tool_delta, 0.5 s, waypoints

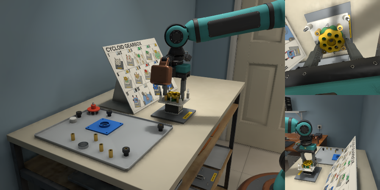R 121 305 914, 0 100 0, 86 0 -51, 62. Base. Camera 399, 0 32 95, 100 0 0

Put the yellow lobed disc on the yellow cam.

R500500507500500501498 B500500500
